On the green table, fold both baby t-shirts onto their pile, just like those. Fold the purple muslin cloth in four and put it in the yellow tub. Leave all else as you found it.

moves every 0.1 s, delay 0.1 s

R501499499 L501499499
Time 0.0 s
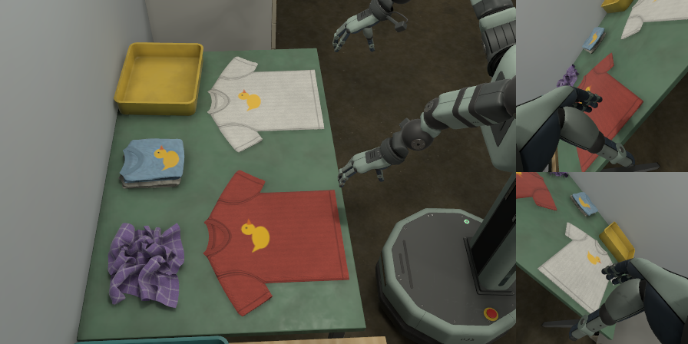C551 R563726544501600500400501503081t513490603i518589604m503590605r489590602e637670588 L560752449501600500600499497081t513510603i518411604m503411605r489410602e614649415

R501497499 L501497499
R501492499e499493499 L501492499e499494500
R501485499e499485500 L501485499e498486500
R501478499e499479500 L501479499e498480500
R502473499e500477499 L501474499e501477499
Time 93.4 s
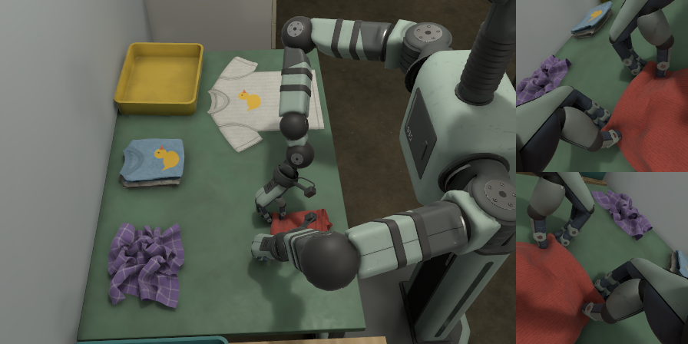C551 R506779437515597479403511478014t513517605i518544606m504543606r490546602e522690512 L504779413518596520593490464010t513482605i518460605m503458606r490455602e524674351

Rt500513498i499494498m500498499r500494500 Lt501482496i499507497m500504497r500506500
Rt501526493i498488495m500495496r500493500 Lt502470490i498513493m501507495
Rt503537486i497483491m501492494 Lt503464485i497517490m501509495
Rt503535485i498482490r500497500
Li497518490m500508496
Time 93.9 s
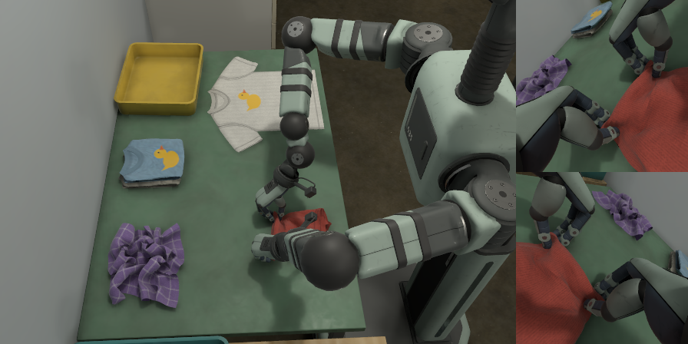C551 R506779437515597479403511478003t514523604i518539605m502539604r490539602e522690512 L504779413518596520593490464003t514476604i518461605m504460604r490461602e524674351

Rt503534485i497481490m502491496 Lt503468486
Lm500509495
Rt503534485i497480489m502490495 Li497519489
Rt503535484m501489494 Lt503467485m499510495
hold
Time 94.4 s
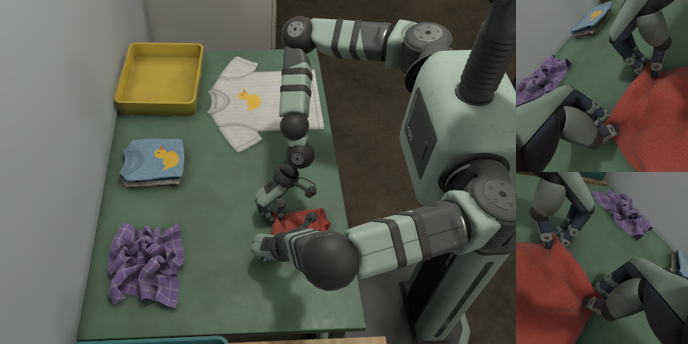C551 R506779437515597479403511478003t514524604i518540605m504539605r490538602e522690512 L504779413518596520593490464002t514475604i518460605m502460605r490462602e524674351

Lm502510495
hold
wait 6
R501498501 L501497498
R502493501 L502493498
R502487500 L502487499
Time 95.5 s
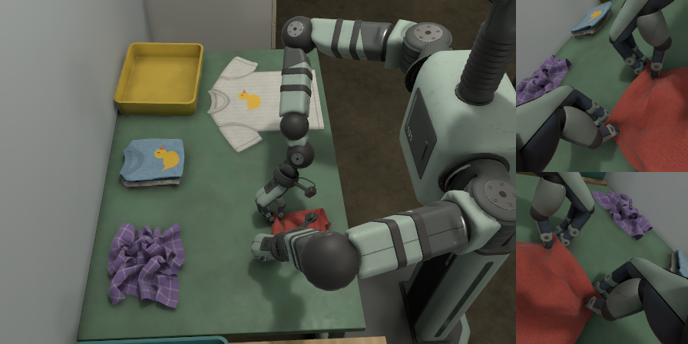C551 R506778437515597479403511478003t514524604i518540605m504539606r490538602e522689512 L504778413518596520593490464002t514475604i518460605m504461605r490462602e524673350

R502481500e500490503 L502481500
R502476501e501488504 L502476500
R502472500 L503474499
R501472500500499501500 L502473499500500501500
R500472500500499503500 L500472499500500503500
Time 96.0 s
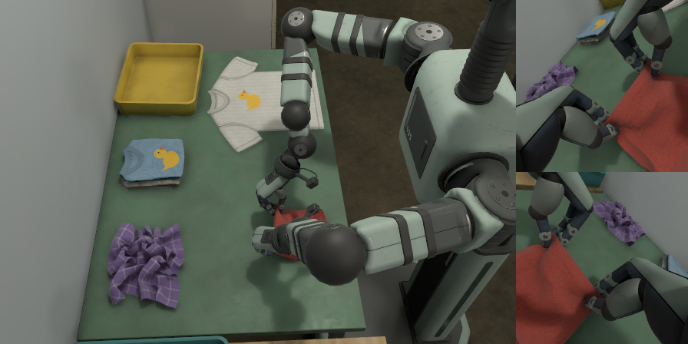C551 R506767437515597479403510478003t514524604i518540605m504539606r490538602e522681514 L505767412518596520593490465002t514475604i518460605m504461605r490462602e526662348

R499472500500499504500 L499472500500499504500
R498471500501499506500 L499472500500498505500e508482494
R497472500501498507500 L499472499500498506500
R497473499500498507500 L498473499500499507500
R495474499500499506500 L497474500500499507500
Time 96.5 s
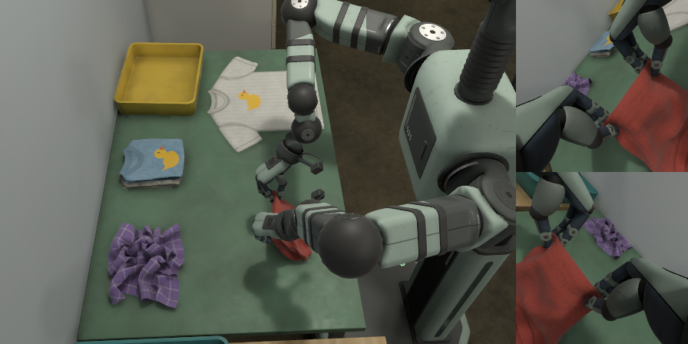C551 R505754437507598480403502475003t514524604i518540605m504539606r490538602e522673514 L503754412510597520594497467002t514475604i518460605m504460605r490462602e530654346

R494476500501499506500 L496476500501498507500
R493476500501498507500e503490503 L494476500501498507500
R491476500500498507500e504493506 L492476499500498506500
R488477500500498507500e505490506 L490477499500498506500
R486478500500498507500e505489505 L488478500500498507500
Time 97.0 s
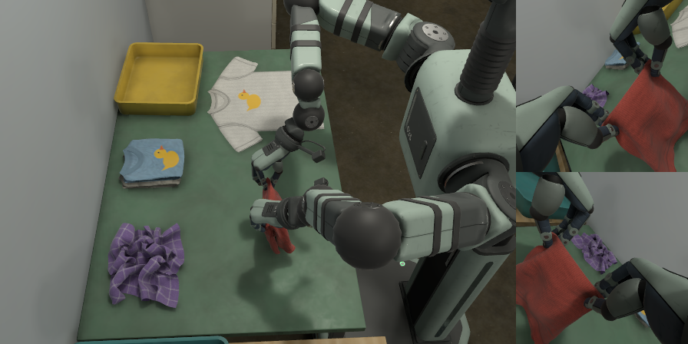C551 R499740437495598480405490472003t515525604i518541605m504539606r490538602e524664515 L499740412496598521595511470002t514474604i518459605m504460606r490462602e535644345

R484478499500498507500e505493506 L486478500500498507500
R482479499500498507500 L484479500500498507500
R483482500500498507500 L485482500500498507500
R485484500500498506500 L486485500500498506500
R488488500500498505500 L489488499500499505500
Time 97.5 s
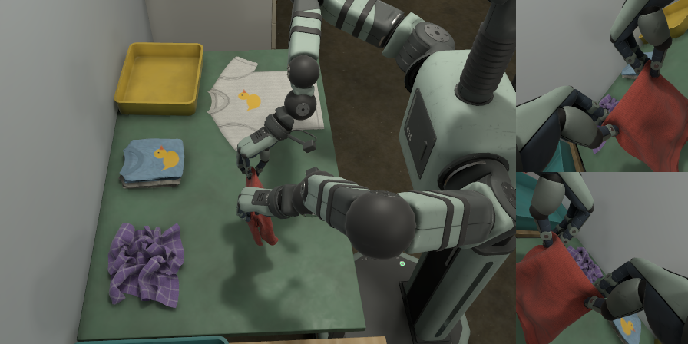C551 R491730437485597480407479469003t515525604i518541605m504539606r490538602e526661517 L491730412484597521594521473002t514474604i518459605m504460606r490462602e537640346

R492492500500499503500 L493492499500499504500
R497496500 L497496499
L500498500
R501499500
hold
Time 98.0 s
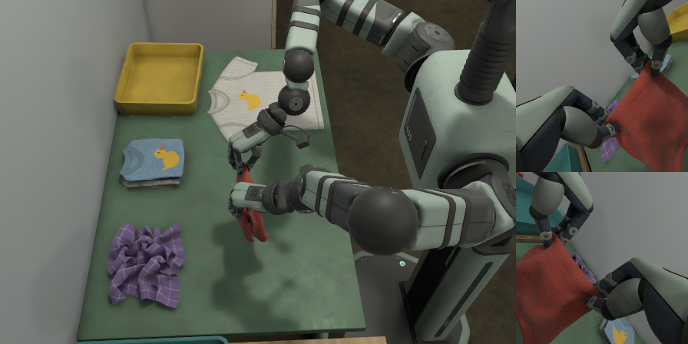C551 R486727437481596480409475467003t515525604i518541605m504540606r490538602e527661519 L487726412478596520593526475002t514474604i518459605m504460606r490462602e538639346

hold
hold
hold
hold
hold
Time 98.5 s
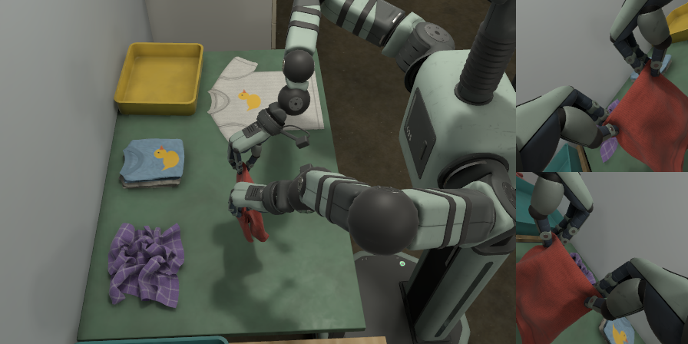C551 R486727437481596480409475467003t515525604i518541605m504540606r490538602e527661519 L487726412478596520593526475002t514474604i518459605m504460606r490462602e538639346

hold
hold
hold
B500499500
B502492500
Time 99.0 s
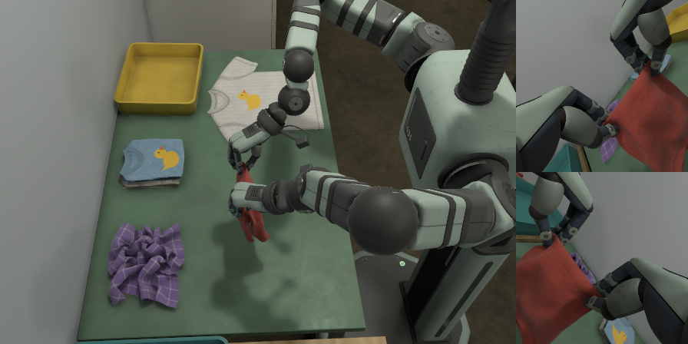C551 R486727437481596480409475467003t515525604i518541605m504540606r490538602e527661519 L487727412478596520593526475002t514474604i518459605m504460606r490462602e538639346

B504481500
B507468500
R500500506 B509457500
B511448501
L501499503499500500500 B512442501
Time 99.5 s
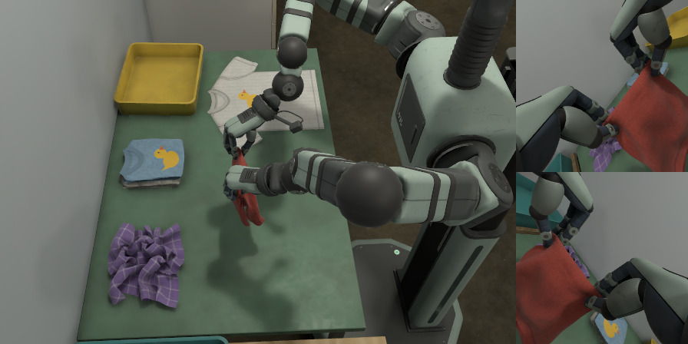C551 R482727454481596480409475467003t515525604i518541605m504540606r490538602e523661537 L482727429478596520593526475002t514474604i518459605m504460606r490462602e533639365

B513439501
R502499498500500501500 B513439500
B513441500
B512445500
R501499500 B510451501
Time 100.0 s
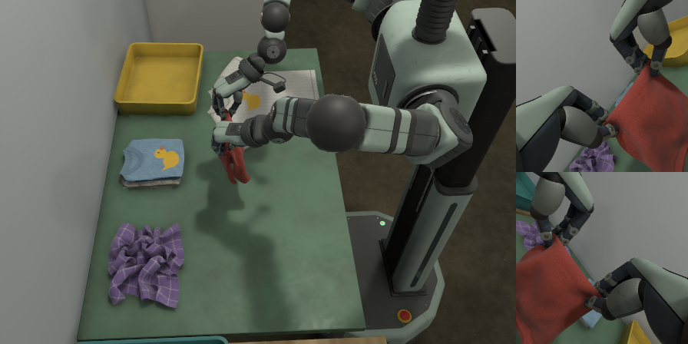C551 R474727483480596480409474467003t515525604i518541605m504540606r490538602e515661562 L475726458478596520593526475002t514474604i518459605m504460606r490462602e527639390

B508460501
B506471500
B504484500
hold
hold
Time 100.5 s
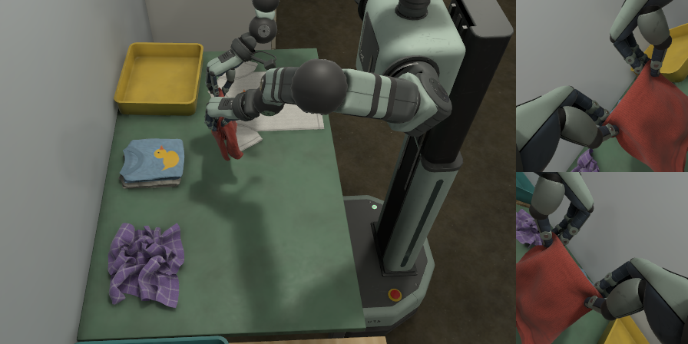C551 R470727500480596479409474467003t515525604i518541605m504540606r490538602e510661580 L471726475478596519593526475002t514474604i518459605m504460606r490462602e522639408

hold
hold
hold
hold
hold
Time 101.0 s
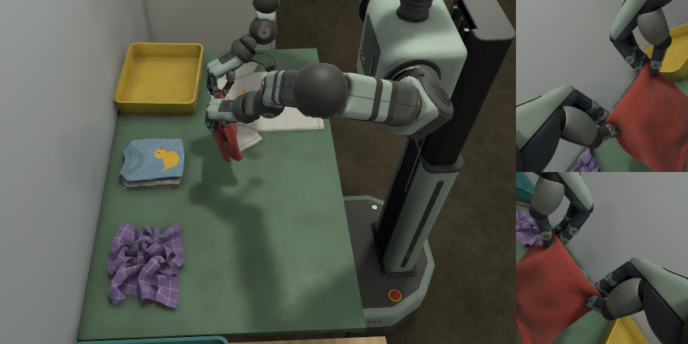C551 R470727499480596480409474467003t515525604i518541605m504540606r490538602e510661580 L471726474478596520593526475002t514474604i518459605m504460606r490462602e522639408

hold
hold
hold
hold
hold
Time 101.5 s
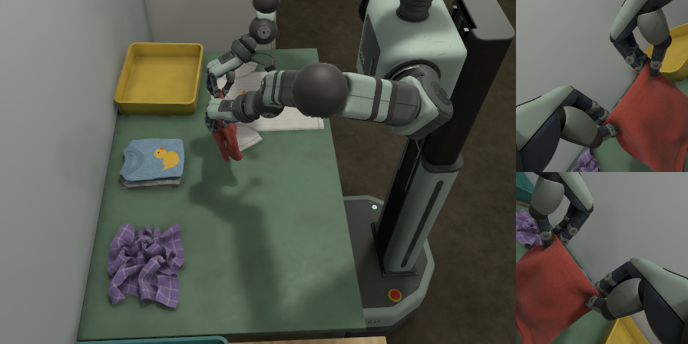C551 R470727499480596480409474467003t515525604i518541605m504540606r490538602e510661581 L471726473478596520593526475002t514474604i518459605m504460606r490462602e522639409

R497498500500500501500 L497498500500500501500
R492497500500500503500 L492497500500500503500
R487496500500500505500 L487496499500500505500
R482495500499500506500 L483495499500500506500
R478494499499500508500 L478494499500500507500
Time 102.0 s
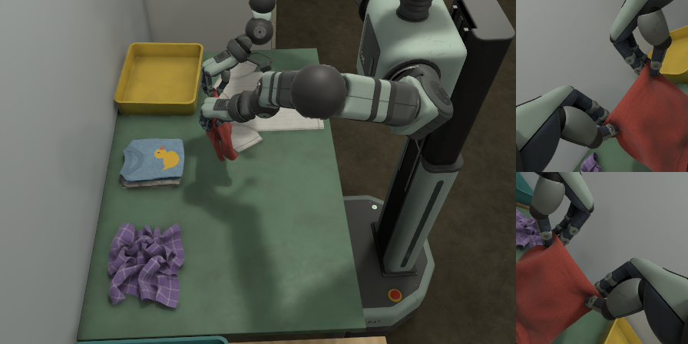C551 R464725498475594479411469467002t515525604i518541605m504540606r490538602e510662581 L465725473473594520591532475002t514474604i518459605m504460606r490462602e521640408

R475494499499500509500 L475495499500500509500
R474495499500500509500 L473495499499500509500
R473495500500500509500 L473496499499500509500
R474496499499500509500e497512499 L474496499500500509500
R474497499499500509500 L475498498500500509500
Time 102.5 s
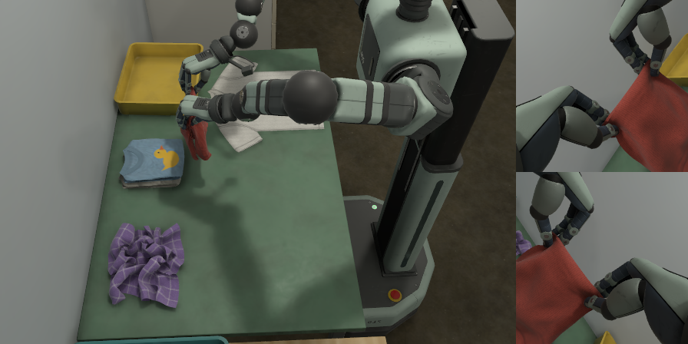C551 R449723498460589478417455468002t515525604i518541605m504540606r490538602e509666581 L450723473458589519585545474002t514474604i518459605m504460606r490462602e518645409

R474498499499500509500 L474498499500500509500
R474498499500500509500 L473499499499500509500
R474499500500500509500 L474499499499500508500
R474500500499500509500 L474500499500500508500e490517506
R475502499499500508500 L474501499500500509500
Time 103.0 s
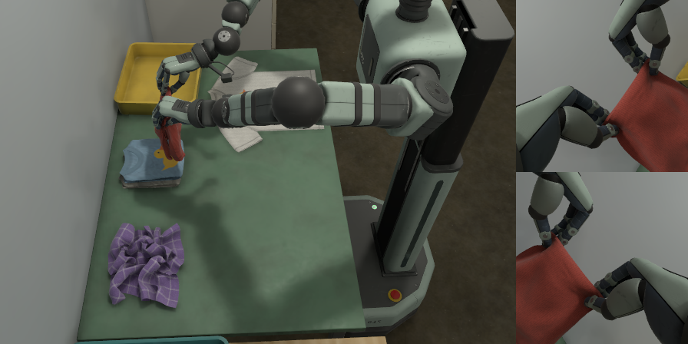C551 R434723498446581478425442468002t515526604i518542605m504540606r490538602e507670578 L435723472445582518577558473002t514474604i518459605m504460606r490462602e513651413

R474502499500500508500 L474503498500500509500
R474503498500500508500e492513486 L474504498500500508500
R474506499500500508500 L474505499500500508500
R474507500499500509500 L474507499500500508500
R474507500499500509500 L475508499500500508500
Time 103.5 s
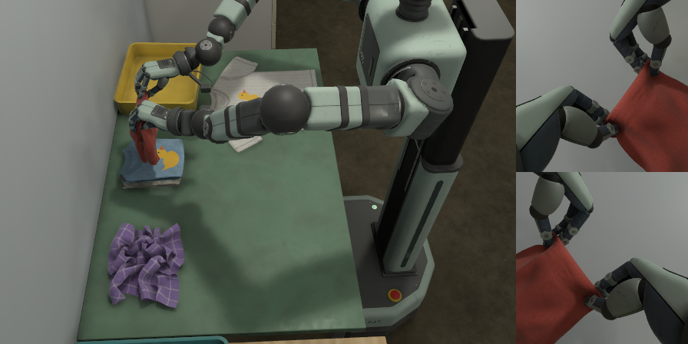C551 R420725497436574478433433468002t515526604i518542605m504540606r490538602e504675572 L421725472435574517569567473002t514473604i518459605m504460606r490462602e509658417

R477507499500500507500 L477507499500500508500
R480507499500500506500 L480506499500500507500
R486504499500500505500 L486505499500500505500
R491503500500500504500 L491503499500500503500
hold
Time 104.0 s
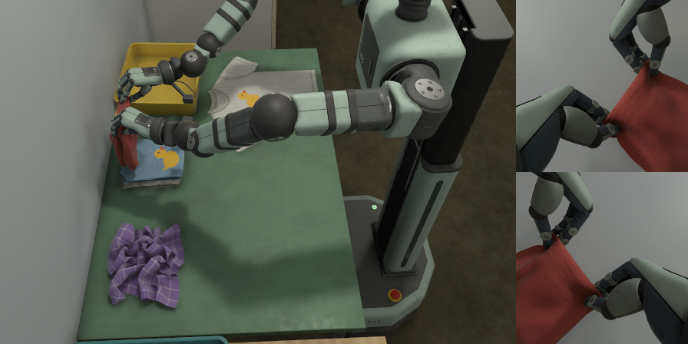C551 R408729496428566477442425468002t515526604i518542605m504540606r490538602e501683562 L409729471427566518561575473002t514473604i518458605m504460606r490462602e505671425

L500499499
hold
hold
hold
hold
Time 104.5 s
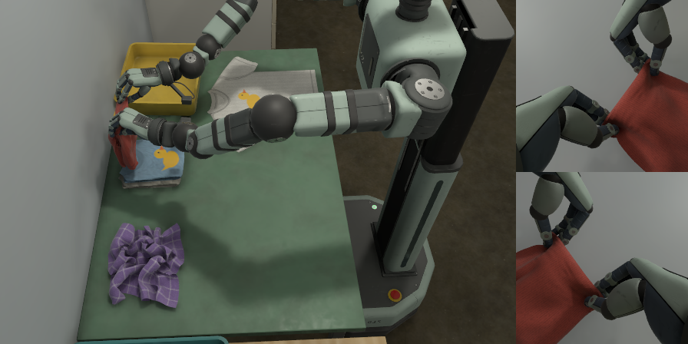C551 R408729496428565477442425468002t515526604i518542606m504540606r490538602e501683562 L409729471427566518561575473002t514473604i518458605m504460606r490462602e505672425

R501499500 L502499500500500501500
hold
hold
hold
hold
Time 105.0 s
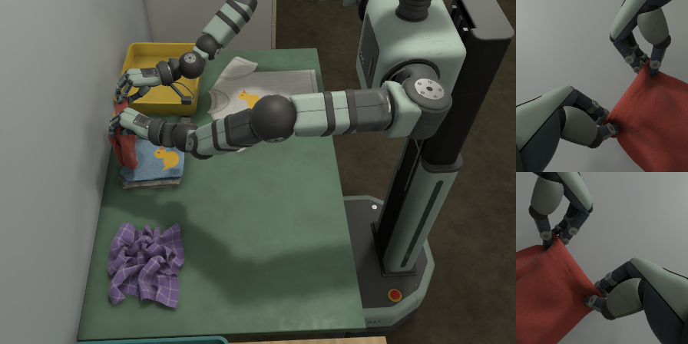C551 R408729496428565477442425468002t515526604i518542606m504540606r490538602e501683562 L409729471426565518560575473002t514473604i518458605m504460606r490462602e505672425

hold
hold
hold
hold
R498501500 L498501499
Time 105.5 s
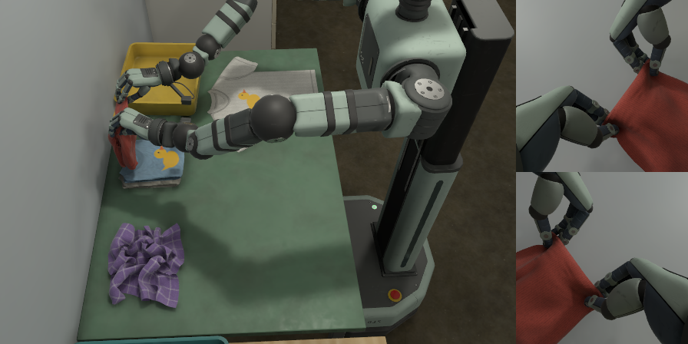C551 R408729496428565477442425468002t515526604i518542606m504540606r490538602e501683562 L409729471426565518560575473002t514473604i518458605m504460606r490462602e505672425

R494504500 L494504499
R491508500 L491508499
R490511500 L490510500
R492513500 L492513500
R496515501 L496514499
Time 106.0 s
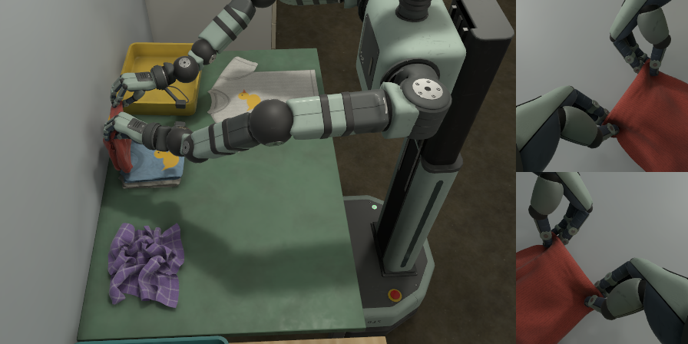C551 R403733496428565477442425468002t515526604i518542606m504540606r490538602e500687558 L404733471426565518560575473002t514473604i518458605m504460606r490462602e504677428

R503515501 L504515499
R510516500 L510516500
R515512500e503511504 L516513500
R518507501 L518507500
R521504501 L520504500
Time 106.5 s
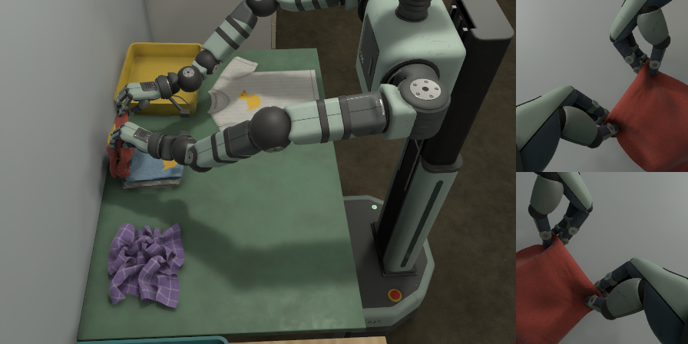C551 R407741496428565477442425468002t515526604i518542606m504540606r490538602e501693556 L408741471426565518560575473002t514473604i518458605m504460606r490462602e504683429

R522504501 L522503501e501498491
R522504501 L523504501e502497493
R522504501 L522504500e502497495
R521506501 L520506500
R519508500 L519508500
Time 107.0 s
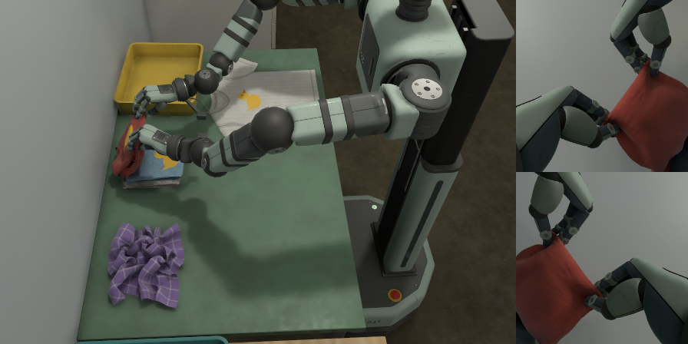C551 R418744497428565477442425469002t515526604i518542606m504540606r490538602e502692562 L419744472426565518560575473002t514473604i518458605m504460606r490462602e504680425

R518510500500500501500 L519510500
R518512501 L518512501500500501500
R518513501500500501500 L518513501
R517513501 L517513501500500501500
R516514500500500501500 L516514500
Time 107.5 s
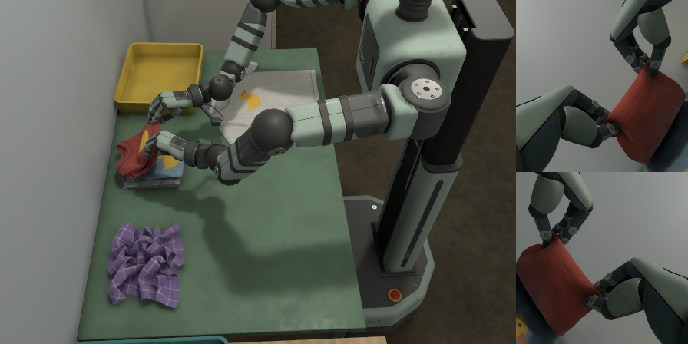C551 R427750497427565477443424469002t515526604i518542606m504540606r490538602e503695564 L428750472426565517559576473002t514473604i518458605m504460606r490462602e504682426

R514514500500500502500 L515515500500500501500
R513516500 L514516500500500502500
R513516500 L513516500
R513517500500500501500 L513516500
R512517500 L512516500500500501500
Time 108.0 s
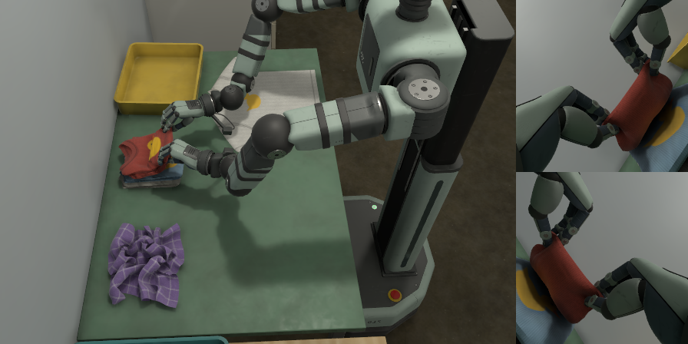C551 R434758497426563477444423469002t515526604i518542606m504540606r490538602e504701561 L435758472424563517558577473002t514473604i518458605m504460606r490462602e505689429

R511516500 L511515500
R509513501 L509514500
R507509500 L507510500
R505506500 L505506500
R503503500 L504503500
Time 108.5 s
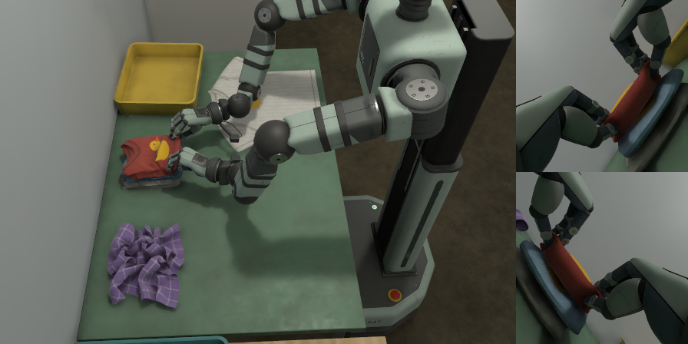C551 R438766498426563477444423469002t515526604i518542606m504540606r490538602e506708559 L439766472424563517557577473002t514473604i518458605m504460606r490462602e506697432

hold
hold
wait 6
R503500501e502503503 L503500500500500499500
R505500501500500499500 L504500500500500498500
R506501501500500498500 L505500500500500498500
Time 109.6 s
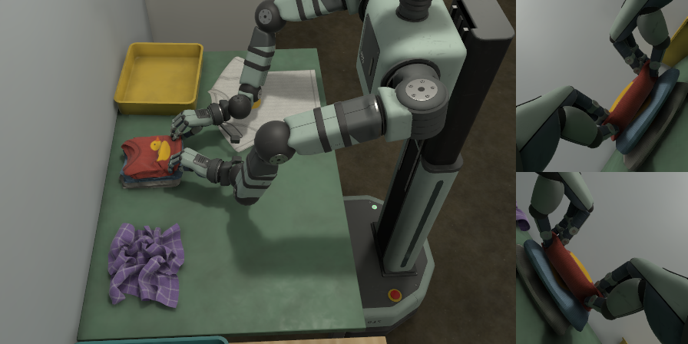C551 R439766498426563477444423469002t515526604i518542606m504540606r490538602e506708559 L440766473424563517558577473002t514473604i518458605m504460606r490462602e506697432

R504500501500500498500 L506501500500500498500
hold
R502499500
hold
hold
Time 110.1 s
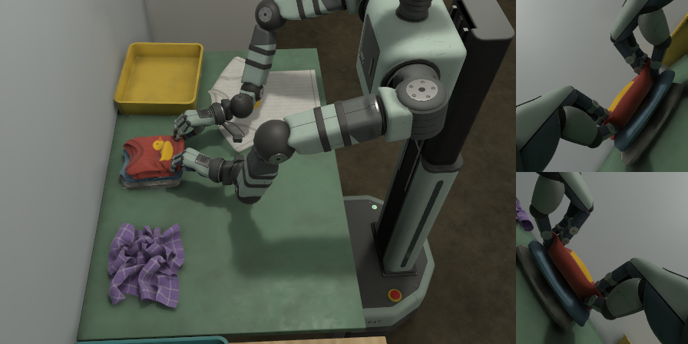C551 R440767498428565477442425469002t515526604i518542606m504540606r490538602e506708560 L441767473426565517560575473002t515473604i518458605m504460606r490462602e506696432

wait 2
Rt502532485 Lt502470486i497521489
R501499500500500499500t500524491i498488494m500496496r499506501 L501499500500500499500t501478491i498512494m500503496r499494501
Rt498505498i500507500m500511499r499516501 Lt499496499i500494500m499489500r499486501
Rt497491500i500518500m500518499r499522500 L502498500t498510501i499481500m500482500r499478501
R502499500t498487501i499518500m501519499r500522501 Lt497512501i496479500m500480501r500483500
R502498500500500499500t498485500i499518498m501516499r501511499 L502498500500500499500t497514500i497482498m500485499r501492499
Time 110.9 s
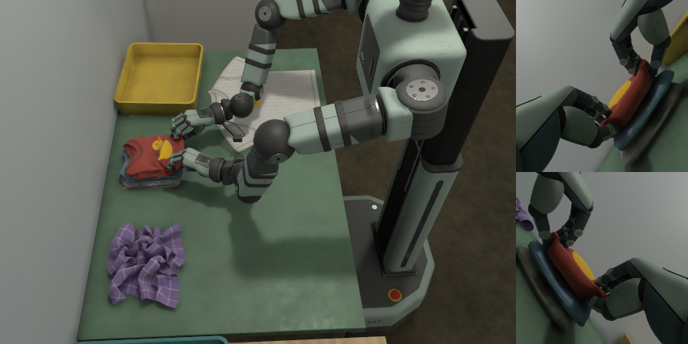C551 R440767498428566477442425469015t513525604i518553606m503553605r489555603e506707561 L441767473427566517561575473016t514476604i519448606m503447606r488446603e506695431

R503498500t500493500i499508499m500508500r501505499 L502498500t499508500i498492499m500493499r501494499
R503498500500500499500t500498500i500502500m500502500 L503499500500500499500t499507500i500499500
R502498499500500499500t500501500 L503499500500500499500
R503497499500500498500 L503498499500500498500t500505500
R506497500500500498500i500499500 L506498499t500501500
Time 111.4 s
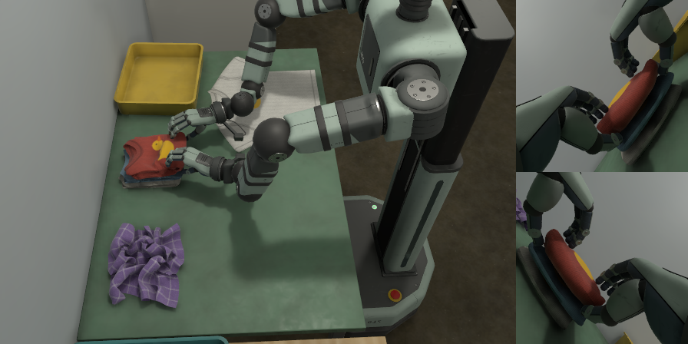C551 R441767498430567477440427469035t513515604i518563605m504563605r490563602e506706561 L442766473428567517562573473036t512486604i518437605m503437605r489437602e505694431

R510498502500500498500 L510498499500500498500t500498500
R515499503500500498500 L515497499500500498500
R518498503500500497500 L518497499500500497500
R520497503500500497500 L520498498500500496500e499494498
R520496504500500496500 L520496497501500496500e499493497
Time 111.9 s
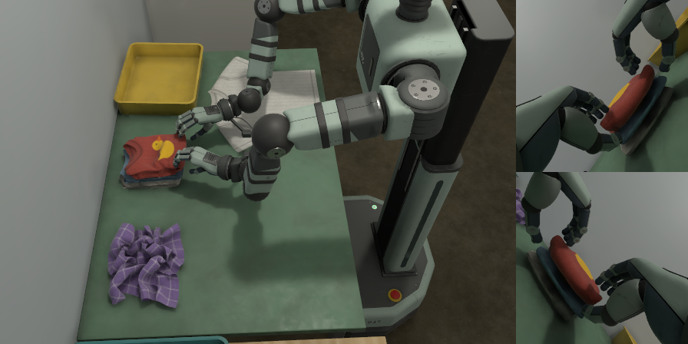C551 R449766499433571477436430469035t513515604i518563605m504563605r490563602e506703565 L449766472432571517567570473035t512485604i518437605m503437605r489437602e505689431

R519496505500500495500 L520495495500500495500e499489496
R518494507500500493500 L519494495500501493500e499484493
R517491511501500491500 L518492493500501491500e500478485
R517489513501499489500 L518489491500500489500
R517486515501499487500 L517486490500500488500
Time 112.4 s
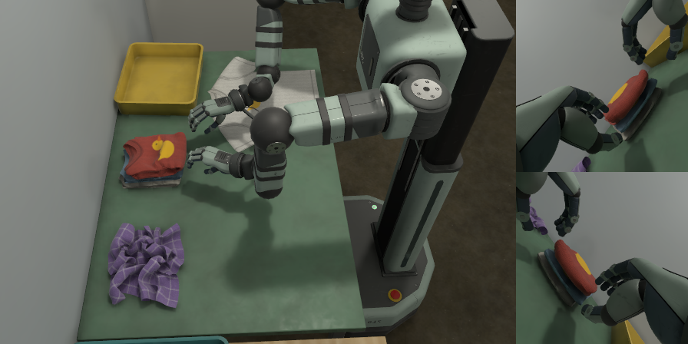C551 R458762504444580478427440468035t513515604i518563605m504563605r490563602e507695574 L459762469443580518576559473034t512484604i518437605m503437605r489437602e504679426

R517485517501500485500e512467534 L518485489500500486500
R517483519500500484500 L518483488501500484500
R516483520500500484500 L517483487502500484500
R511489513500501489500 L512489491501500489500
R505497505 L505496496
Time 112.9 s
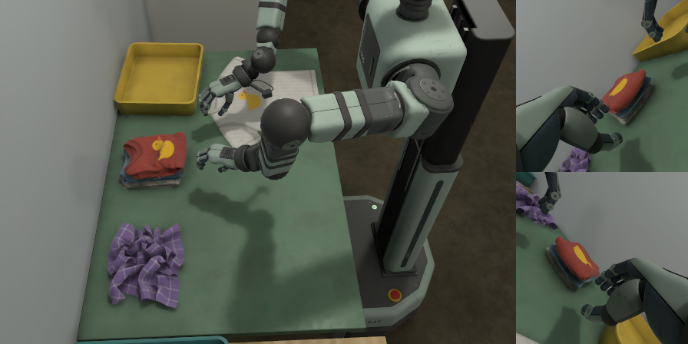C551 R465755513465591478414460468035t513515604i518563605m504563605r490563602e513680588 L467755464464591519588540474034t512484604i518437605m503437605r489437602e509663413

hold
hold
hold
hold
hold
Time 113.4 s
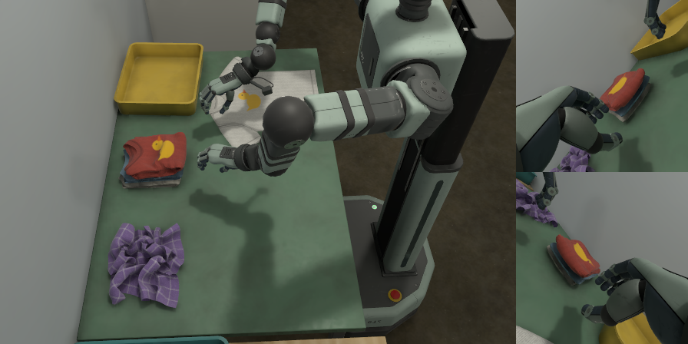C551 R466755513467592479413462468035t513515604i518563605m504563605r490563602e514678590 L468755463466592519589538474034t512484604i518437605m503437605r489437602e510660411

L502499499
hold
hold
R502499499
hold
B495500500
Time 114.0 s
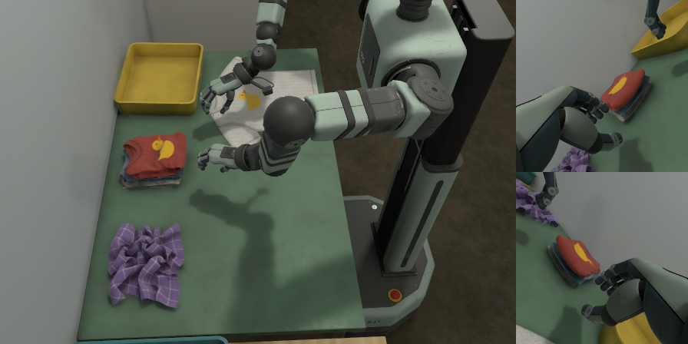C551 R466755513467592479413462468035t513515604i518563605m504563605r490563602e514678590 L468755463466592519589538474034t512484604i518437605m503437605r489437602e510660411

B483499500
B468497500
L506497500 B457496500
B455496500
R503499501 B464497500
